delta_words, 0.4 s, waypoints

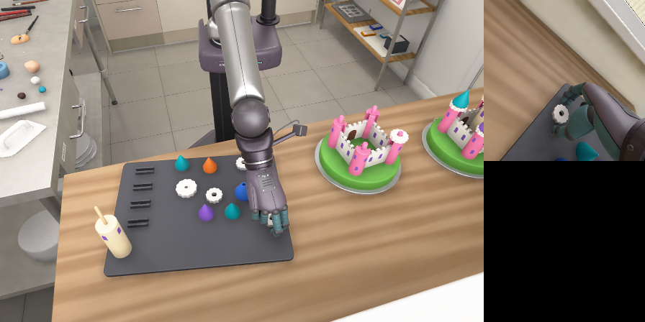R 61 653 396, 0 100 0, 30 0 -95, 52, tips 15 13 125, 24 80 126, 7 80 126, -10 40 66, -22 39 59. Camera 678, -1 76 65, 100 1 0

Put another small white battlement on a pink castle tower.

R down 1 tipaway 0 close 11t500505500i500494500m500495500r500500500l500500500
